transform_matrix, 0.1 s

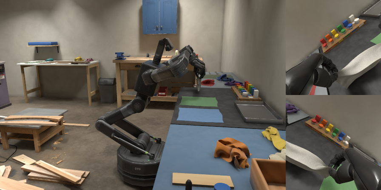R 461 -104 150, 1 8 -100, 100 0 1, 0, tips 16 41 122, 24 56 125, 5 56 124, -10 43 56, -22 41 51. L 462 102 147, 0 -5 -100, -100 0 0, 0, tips 16 -43 123, 23 -56 125, 7 -53 124, -10 -43 56, -22 -42 51. Base. Camera 489 -1975 459, -24 94 -24, 97 24 -2
right matrix: 0.003 1.000 0.007 0.461 0.996 -0.004 0.084 -0.104 0.084 0.007 -0.996 0.150; gripper: 0.000; thumb: 0.016 0.041 0.122; index: 0.024 0.056 0.125; middle: 0.005 0.056 0.124; ring: -0.010 0.043 0.056; little: -0.022 0.041 0.051
left matrix: -0.004 -1.000 -0.002 0.462 -0.999 0.004 -0.052 0.102 0.052 0.002 -0.999 0.147; gripper: 0.000; thumb: 0.016 -0.043 0.123; index: 0.023 -0.056 0.125; middle: 0.007 -0.053 0.124; ring: -0.010 -0.043 0.056; little: -0.022 -0.042 0.051
base: 0.000 0.000 0.000

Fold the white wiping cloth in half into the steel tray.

right matrix: 0.003 1.000 0.006 0.461 0.996 -0.004 0.086 -0.105 0.086 0.006 -0.996 0.149; thumb: 0.018 0.060 0.114; index: 0.022 0.045 0.120; middle: 0.005 0.047 0.120; ring: -0.011 0.043 0.056; little: -0.021 0.041 0.052
left matrix: -0.004 -1.000 -0.003 0.462 -0.999 0.004 -0.052 0.101 0.052 0.003 -0.999 0.147; thumb: 0.017 -0.060 0.115; index: 0.021 -0.046 0.121; middle: 0.006 -0.046 0.120; little: -0.021 -0.041 0.052
base: 0.004 -0.041 0.002
